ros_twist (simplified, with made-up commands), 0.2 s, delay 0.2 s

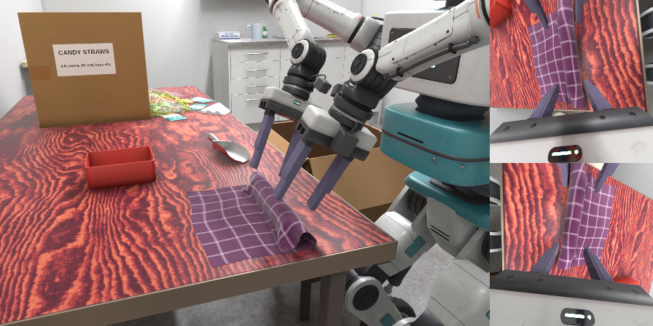R 438 -79 69, 41 17 -90, 91 -4 40, 64. L 447 77 69, 39 -22 -90, -91 5 -41, 64. Camera 747 670 385, -30 -89 -35, -95 32 -1

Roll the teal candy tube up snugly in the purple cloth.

right_twist: {linear: {x: 0.020, y: 0.005, z: -0.056}, angular: {x: -0.03, y: -0.18, z: 0.01}}
right_gripper: {position: 0.061}
left_twist: {linear: {x: 0.021, y: -0.005, z: -0.056}, angular: {x: -0.01, y: -0.15, z: 0.00}}
left_gripper: {position: 0.061}
